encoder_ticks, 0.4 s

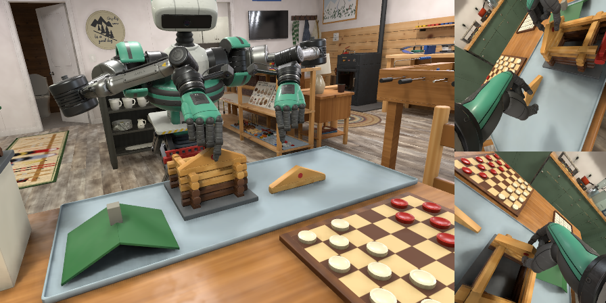R joints 91 39 -70 100 49 -82 57, 627 -118 130, 3 -1 -100, 100 -1 3, 16, tips 15 25 124, 15 69 125, 7 43 67, -10 41 61, -22 40 55. L joints 110 52 -95 107 79 -55 25, 572 105 120, 0 0 -100, -82 57 0, 14, tips 15 -27 124, 15 -68 126, 6 -44 74, -10 -40 66, -21 -39 59. Torso joints 152. Base. Camera 1216 -326 340, -88 36 -32, 40 91 -6
3087,2497,1249,3182,2607,1117,2694,16,15,25,124,15,69,125,7,43,67,-10,41,61,-22,40,55,3304,2634,972,3268,2942,1427,2338,14,15,-27,124,15,-68,126,6,-44,74,-10,-40,66,-21,-39,59,152,0,0,2048

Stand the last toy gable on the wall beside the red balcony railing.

3092,2495,1253,3180,2612,1111,2690,17,15,25,124,15,70,125,6,44,74,-10,41,65,-21,40,59,3304,2629,971,3264,2934,1425,2353,14,15,-26,124,15,-68,126,6,-44,74,-10,-40,66,-21,-39,59,152,0,0,2048
